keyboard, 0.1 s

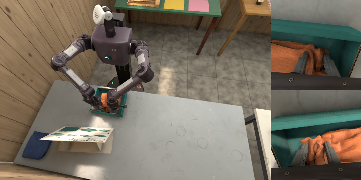R -337 1206 491, 13 98 14, 16 -16 97, 39. L -205 1206 464, -7 98 17, -18 16 -97, 36. Base. Camera 1231, -2 88 47, 100 3 0

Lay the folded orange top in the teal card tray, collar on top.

R> s1 z4 L> s1 z4
